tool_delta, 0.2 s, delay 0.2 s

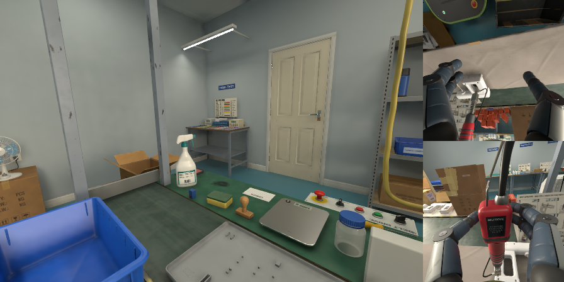R 1158 40 -301, -60 11 -79, -79 0 61, 46, tips 0 -29 144, 12 34 147, -12 33 146. L 1373 215 -249, -22 97 -13, 50 0 -86, 107, tips 0 63 145, 12 -62 147, -12 -61 147. Base. Camera 1139, -1 18 98, 100 3 0

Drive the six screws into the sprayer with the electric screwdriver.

R497497493500500498485t500524492i500474493m500475493 L500501500500500500501t500501500i500500500m500500500 B500500500
